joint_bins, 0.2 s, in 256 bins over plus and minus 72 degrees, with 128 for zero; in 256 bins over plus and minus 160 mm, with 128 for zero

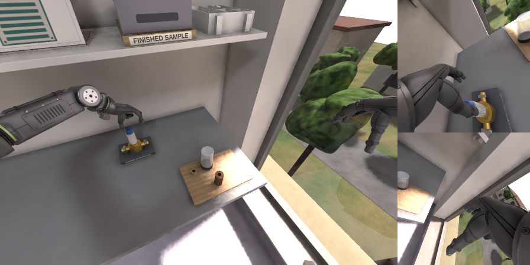R joints 35 128 -24 129 110 -49 24, 372 -380 1164, 0 0 -100, 100 0 0, 81, tips 13 -10 103, 18 89 104, 3 90 105, -11 90 102, -24 88 86. L joints 89 49 -94 75 105 -50 -22, 632 241 996, 0 -2 -100, -73 68 -2, 68, tips 12 1 104, 20 -80 105, 5 -80 106, -8 -34 55, -18 -33 50. Torso joints 738. Base. Camera 135 -5 1413, 72 -4 -69, -6 -100 0

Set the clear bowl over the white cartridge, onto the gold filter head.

128 128 128 128 128 128 128 255 128 128 128 128 128 128 128 128 128 128 128 128 128 128 128 131 125 124 141 117 132 148 216 128 128 128 128 128 128 128 128 128 128 128 128 128 128 128 127 128 128 128
